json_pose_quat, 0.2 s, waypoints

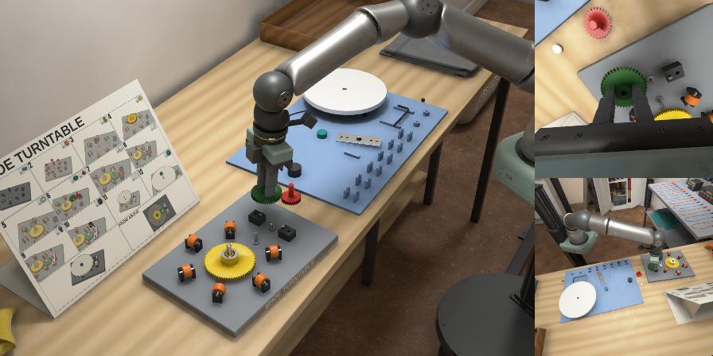R 691 -183 93, 8 0 -100, 0 100 0, 22. Base. Camera 1254 827 1003, -39 -69 -61, -87 50 -1
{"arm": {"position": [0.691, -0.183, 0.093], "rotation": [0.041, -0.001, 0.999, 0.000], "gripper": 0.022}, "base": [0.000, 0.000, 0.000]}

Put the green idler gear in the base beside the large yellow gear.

{"arm": {"position": [0.725, -0.146, 0.089], "rotation": [0.044, 0.002, 0.999, -0.002], "gripper": 0.000}}
